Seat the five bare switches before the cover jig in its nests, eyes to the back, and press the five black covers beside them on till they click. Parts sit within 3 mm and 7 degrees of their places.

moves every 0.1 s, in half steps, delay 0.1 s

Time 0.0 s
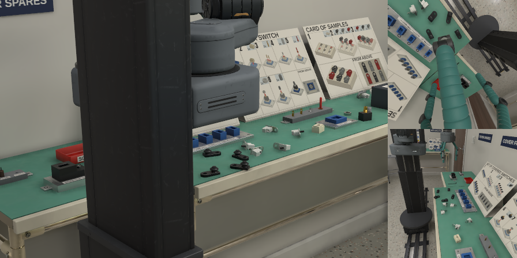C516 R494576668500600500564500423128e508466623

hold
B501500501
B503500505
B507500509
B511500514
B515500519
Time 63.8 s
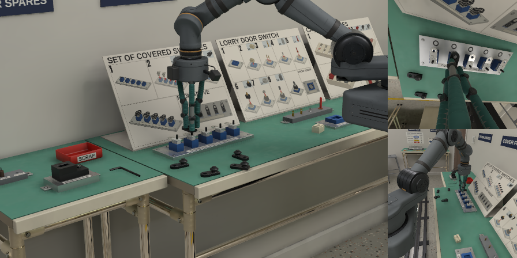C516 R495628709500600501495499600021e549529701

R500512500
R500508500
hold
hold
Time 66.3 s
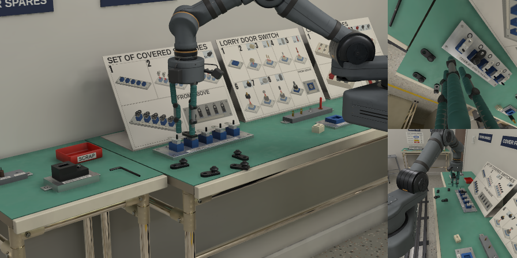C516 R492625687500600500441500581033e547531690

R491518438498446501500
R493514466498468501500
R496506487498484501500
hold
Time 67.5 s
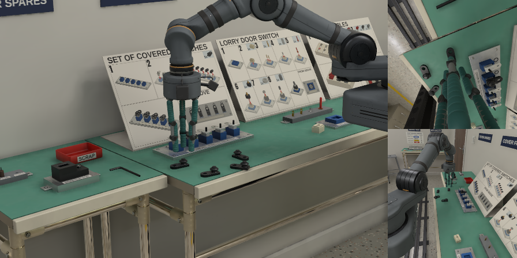C516 R489634673500600500412500547033e543539682

R498534501
R500526500
R500516500
R500508500
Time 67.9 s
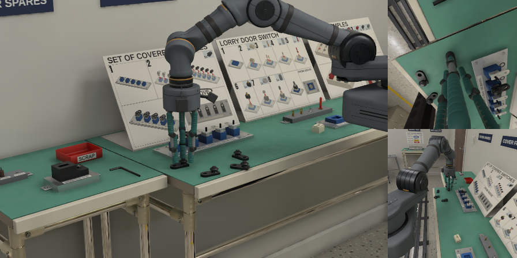C516 R489641673500600500412500547033e542542682

hold
hold
R500500500500500500467
hold
hold
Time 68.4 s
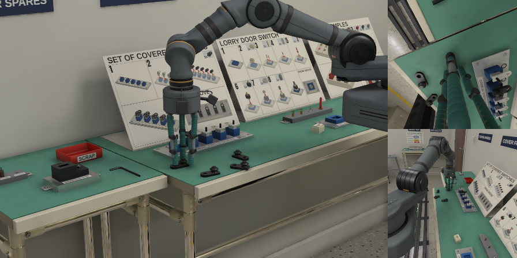C516 R489642673500600500412500547031e541542682

hold
hold
hold
hold
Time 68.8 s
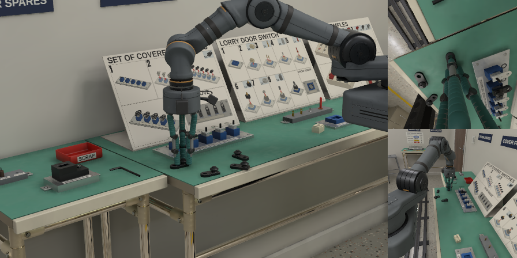C516 R489642673500600500412500547021e541542682

hold
hold
hold
R499482503500502500500
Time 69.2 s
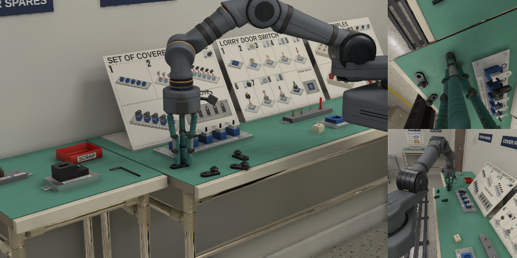C516 R489642673500600500412500547021e541542682

R499460509500508500500
R498444526500536500500e511472509
R493438544500566500500
R490446556500582500500
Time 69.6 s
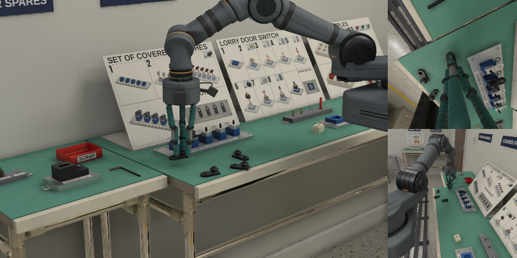C516 R488632677499600500423500564021e544537684

R490460562499588498500
R490474562499590498500
R490480560500592500500
R490488556502588499500
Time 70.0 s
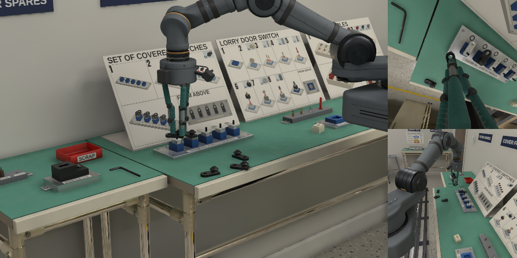C516 R486624690500600499480501598021e544536691

R492496549502580499500
R494506533500558500500
R495514518501534502500
R498514507
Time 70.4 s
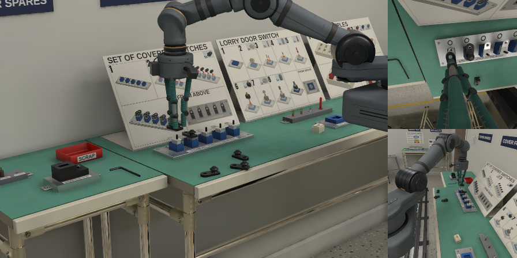C516 R485624699500600500531500595021e542538695

R498508501500502500500
R500504500500500500500
hold
hold
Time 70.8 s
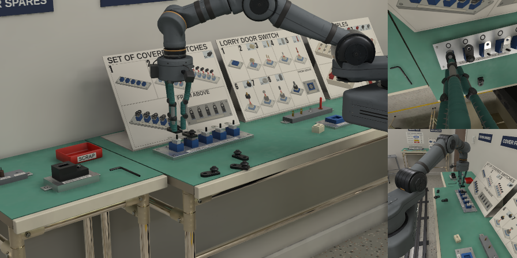C516 R484626700500600500534500594021e542539695

hold
R497506499
R497510499
R498512501
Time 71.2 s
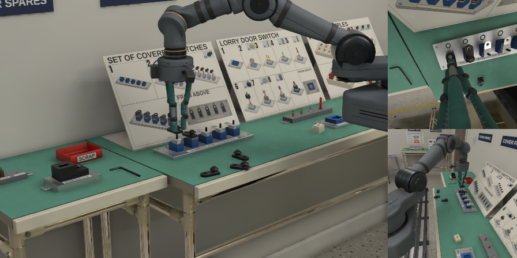C516 R484627700500600500534500594021e542539695

R500512500498500501500
R500512500
R500512500
R500510500
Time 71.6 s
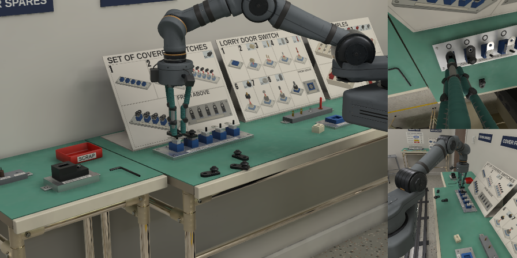C516 R484629700500600499534501594021e542540696

hold
hold
hold
R500494500
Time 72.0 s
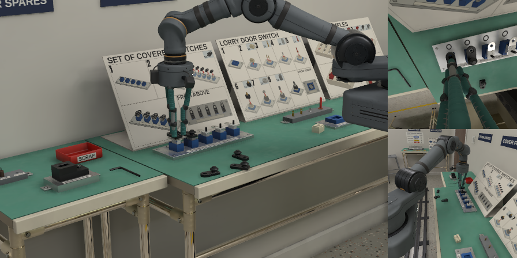C516 R484630700500600499534501594021e541540696

R500486500
R500488500
R500492500
hold
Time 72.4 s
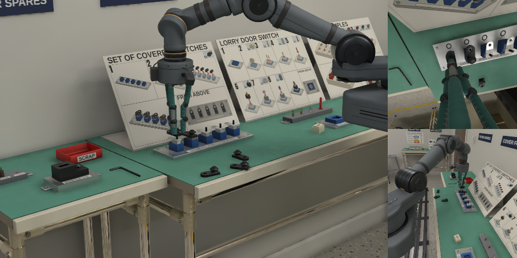C516 R484627700500600499534501594021e542539696

hold
R501498502
hold
R500500500
hold
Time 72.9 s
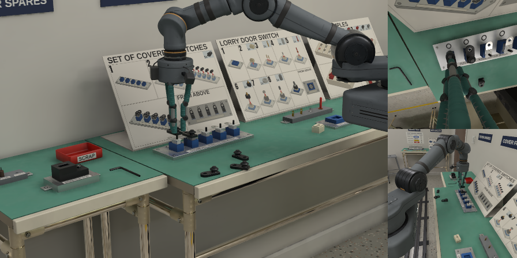C516 R484627700500600499534501594021e542539696

hold
hold
R500504500
R500510500
R500514500
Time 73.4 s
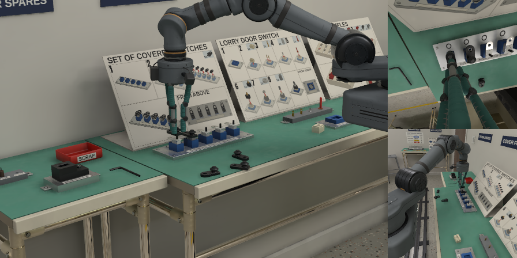C516 R484628700500600499534501594021e542540696

R500514500
R500508500
hold
hold
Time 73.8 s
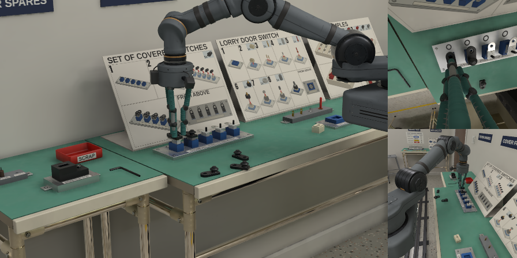C516 R484630700500600499534501594021e541540696

R500506500
R500510500
R500512500
R500512500
R500512500
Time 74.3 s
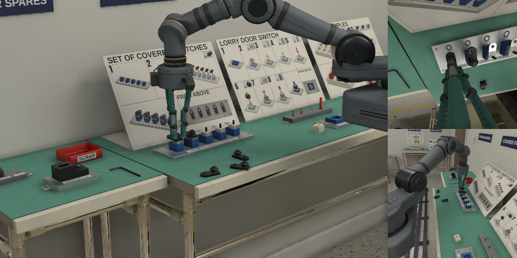C516 R484632700500600499534501594021e541541696

R500514500
R500508500
R500500500501500497512
R500496500
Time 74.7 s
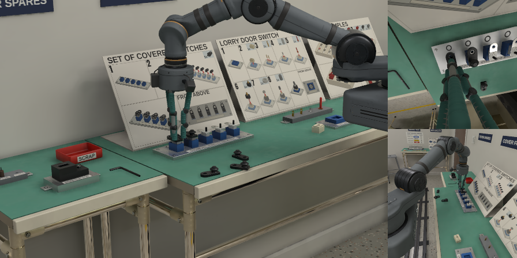C516 R484632700499600499534501594021e541541696

R500494500
R500494500
hold
hold
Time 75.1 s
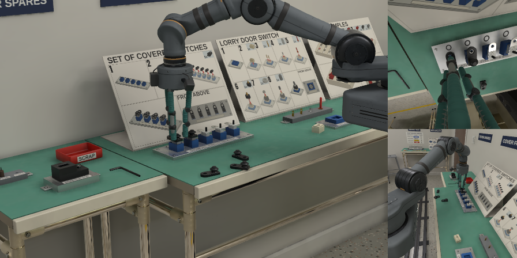C516 R484631700500600500534500594033e541541695

R503482495500496500500
R510464484500488500500
R525464460500466500500
R538474435500442500500e532450454
